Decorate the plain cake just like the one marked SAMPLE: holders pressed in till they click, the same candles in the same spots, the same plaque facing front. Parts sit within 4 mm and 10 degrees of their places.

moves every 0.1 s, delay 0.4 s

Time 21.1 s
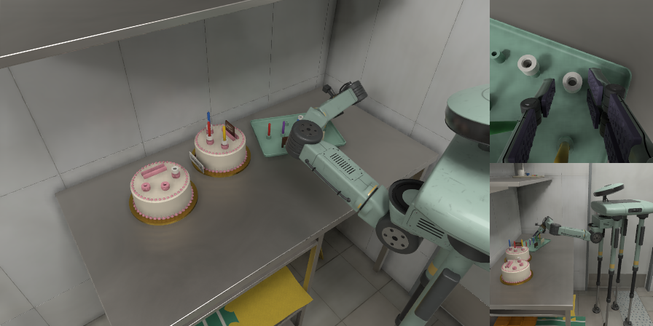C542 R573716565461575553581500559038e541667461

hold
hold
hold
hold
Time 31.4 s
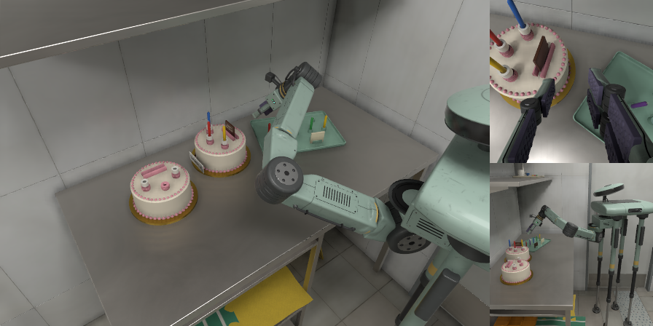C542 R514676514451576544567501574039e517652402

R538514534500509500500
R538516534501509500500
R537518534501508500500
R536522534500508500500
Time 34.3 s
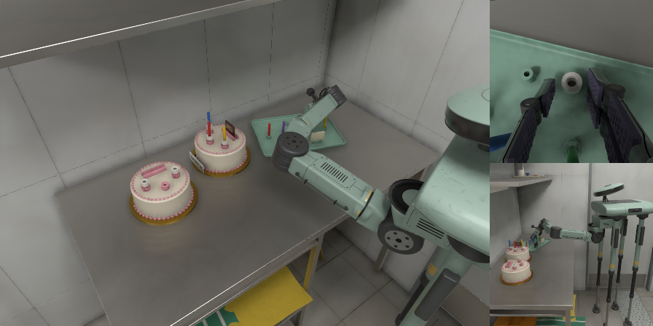C542 R558717562469576557588500548037e530669449

hold
hold
hold
hold
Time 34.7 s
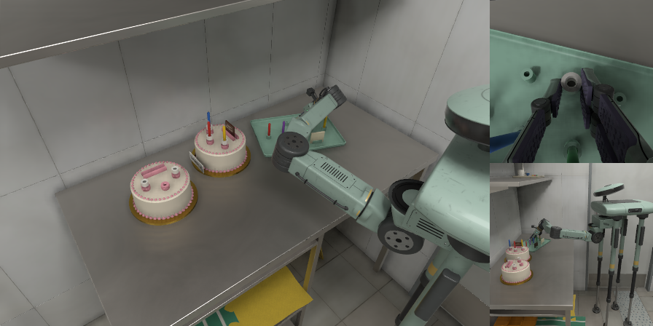C542 R558717562469576557588500548022e530670449

R500493500
R500485500
R500478500
R499475499
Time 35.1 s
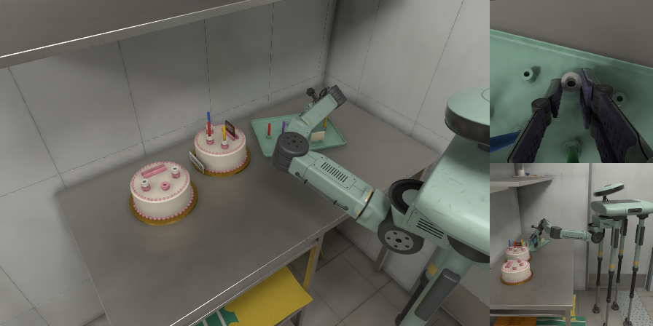C542 R558717562469576557588500548021e530670449

R496469492500499500500
R492465483500498500500
R485467471500497500500
R479474463500496500500
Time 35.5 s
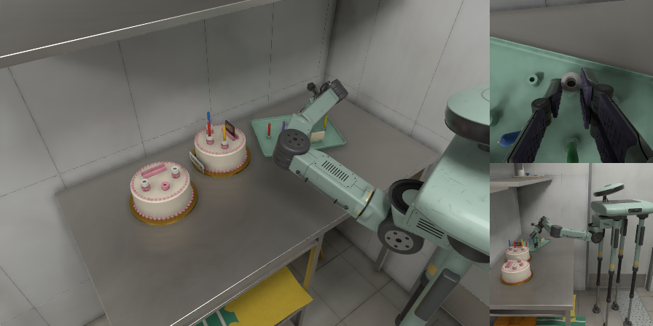C542 R558710562469576557588500548021e531667449

R473480459500495500500
R470484456499493500500
R469488456499493500500
R468490457499493500500
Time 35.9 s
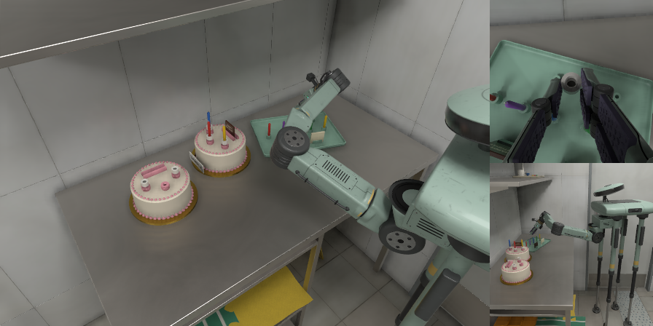C542 R553696552467575557586500551021e528660442

R467492458499493499500
R465493458500493500500e489503458
R465494459500493500500
R464495459499493500500
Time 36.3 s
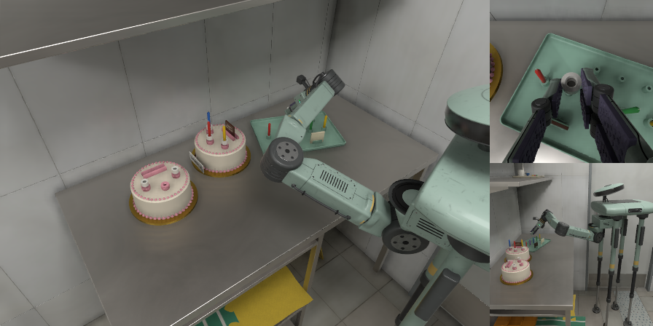C542 R538688531461575553581500559021e520655420

R463495460499493500500
R462495461500493500500
R462496461499493500500
R461496461499493500500
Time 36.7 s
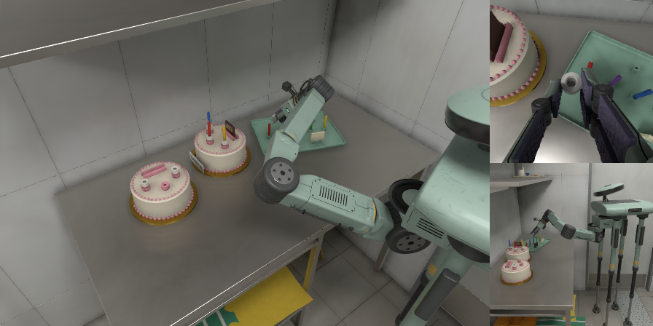C542 R525685515457575550575499566021e516656406

R460496462500493500500
R459496463500493500500
R459497464500493500500
R459497465500493500500
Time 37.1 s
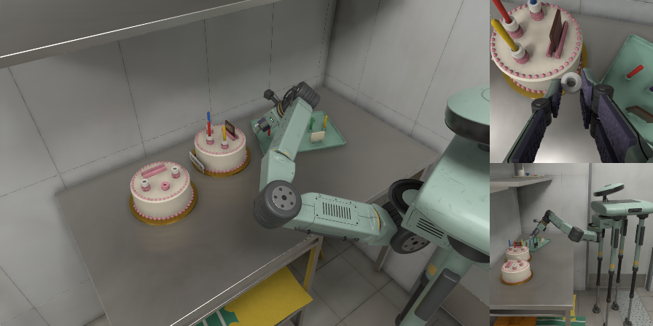C542 R509683498452576545568500573021e515658388

R458498465500493500500
R458498467500493501500
R456498467499493501500
R457499468499493500500
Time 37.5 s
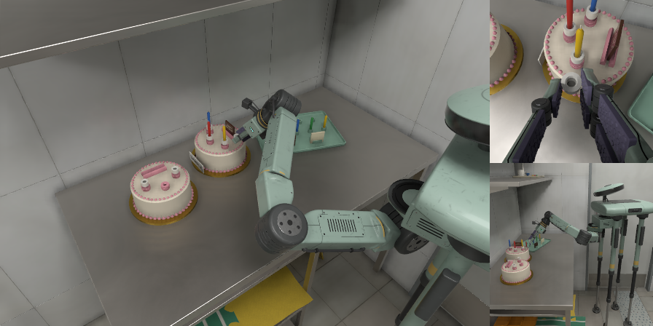C542 R491682482448576540560499580021e517661373

R455500468500493500500
R455501470500493501500
R454502471500494501500
R454504473500495500500
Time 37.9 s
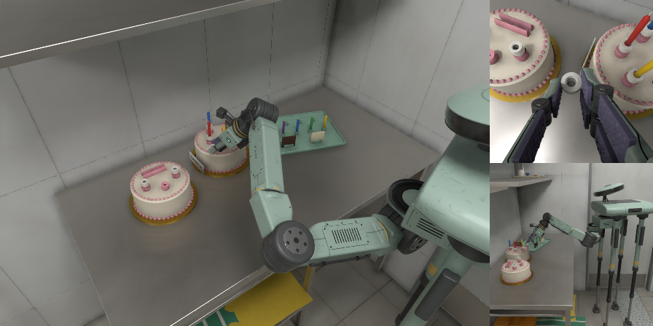C542 R472681467444576534551500586021e520663363

R456508476500496500500
R460511480
R473513487500499501500
R486513494
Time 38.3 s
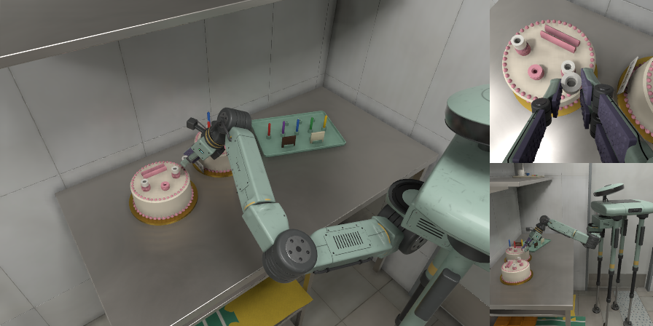C542 R452681454441576528543500590021e521666359

R495509499
hold
hold
R500499500
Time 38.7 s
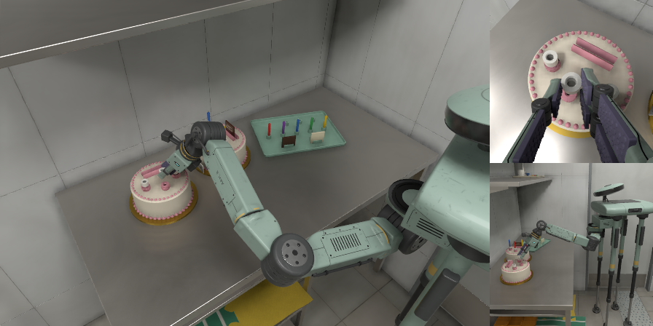C542 R437687446441576527541500591021e520669359

R500500500
R502503499
R504506498500500501500
R503508498
R501509499e499507499
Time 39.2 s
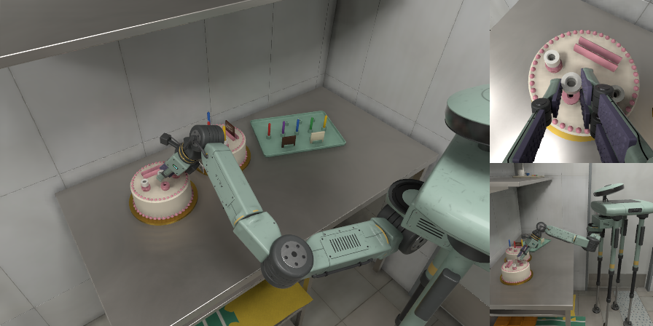C542 R436688446440576527541500591021e520671358

R500509501e499510499
R500509501e499506500
R500510500
R500510500
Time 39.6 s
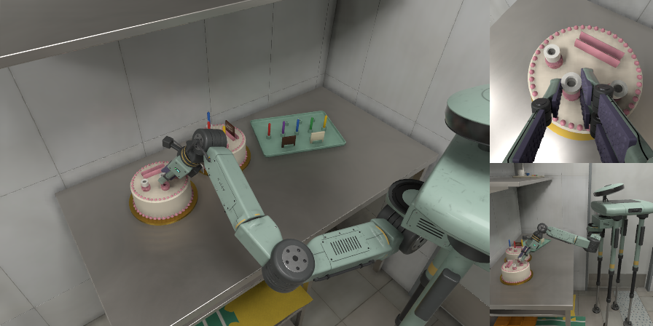C542 R437691445440575527541500591021e520672357

R500512500
R500512500
hold
hold
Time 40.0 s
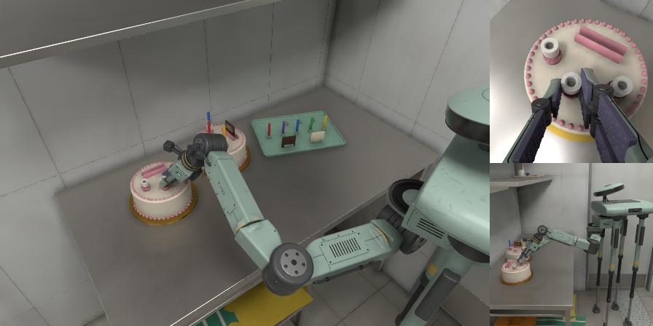C542 R437694446439575527541500591021e520675356

R500503500
R500500500499500498517
R500499500
hold
hold
